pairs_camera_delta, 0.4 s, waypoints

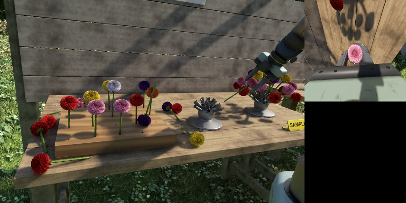R 420 -77 841, -37 62 69, 39 78 -48, 42. Base. Camera 349, 8 -95 -30

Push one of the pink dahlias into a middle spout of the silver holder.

position x=-3 y=+7 z=-2 rotation rx=-1.1 ry=+1.7 rz=+2.2 grip=-3 | base forward=+0 left=+0 turn_left=+0.0
